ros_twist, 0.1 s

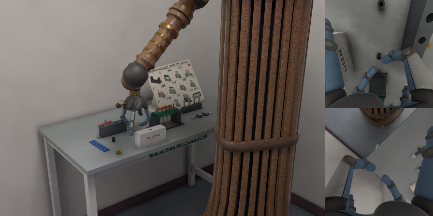R 471 -204 170, 0 -1 -100, 91 42 0, 32, tips 0 -25 163, 146 0 157, 0 26 163, -146 0 157. L 347 485 56, -1 -1 -100, 35 94 -1, 29, tips 0 24 163, 146 0 158, -1 -24 163, -144 0 160. Base. Camera -1631 800 909, 91 -21 -35, -23 -97 -1

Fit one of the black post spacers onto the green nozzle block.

right_twist: {linear: {x: 0.000, y: 0.000, z: 0.000}, angular: {x: 0.00, y: 0.00, z: 0.00}}
right_gripper: {position: 0.032}
right_thumb: {thumb_x: 0.000, thumb_y: 0.000, thumb_z: 0.000}
right_index: {index_x: 0.000, index_y: 0.000, index_z: 0.000}
right_middle: {middle_x: 0.000, middle_y: 0.000, middle_z: 0.000}
right_ring: {ring_x: 0.000, ring_y: 0.000, ring_z: 0.000}
left_twist: {linear: {x: -0.003, y: -0.002, z: -0.062}, angular: {x: 0.00, y: 0.00, z: 0.00}}
left_gripper: {position: 0.029}
left_thumb: {thumb_x: 0.000, thumb_y: 0.000, thumb_z: 0.000}
left_index: {index_x: 0.000, index_y: 0.000, index_z: 0.000}
left_middle: {middle_x: 0.000, middle_y: 0.000, middle_z: 0.000}
left_ring: {ring_x: 0.000, ring_y: 0.000, ring_z: 0.000}
cmd_vel: {linear: {x: 0.000, y: 0.000}, angular: {z: 0.00}}
